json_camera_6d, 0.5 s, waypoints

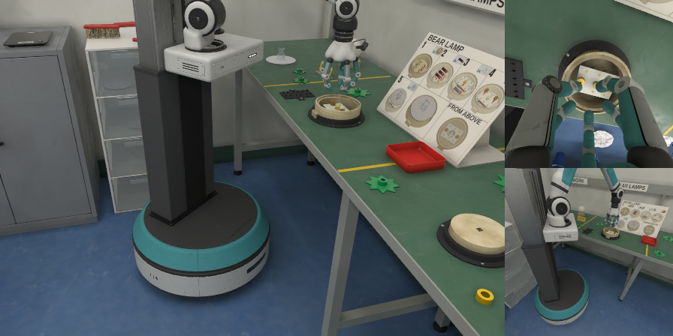R 285 -277 1423, -1 86 51, -38 47 -80, 45, tips 0 -31 147, 30 -10 146, 18 25 147, -18 25 147, -29 -9 147. Base. Camera 1387, 2 -86 -51
{"arm": {"position": [0.285, -0.277, 1.423], "rotation": [0.923, 0.205, -0.325, -0.384, 0.466, -0.797], "gripper": 0.045, "thumb": [0.000, -0.031, 0.147], "index": [0.030, -0.010, 0.146], "middle": [0.018, 0.025, 0.147], "ring": [-0.018, 0.025, 0.147], "little": [-0.029, -0.009, 0.147]}, "base": [0.000, 0.000, 0.000]}

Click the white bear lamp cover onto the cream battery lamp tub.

{"arm": {"position": [0.253, -0.351, 1.542], "rotation": [0.968, -0.249, -0.036, 0.096, 0.498, -0.862], "gripper": 0.046, "thumb": [0.000, -0.031, 0.147], "index": [0.029, -0.009, 0.146], "middle": [0.018, 0.025, 0.147], "ring": [-0.018, 0.024, 0.146], "little": [-0.030, -0.010, 0.147]}, "base": [0.000, 0.000, 0.000]}
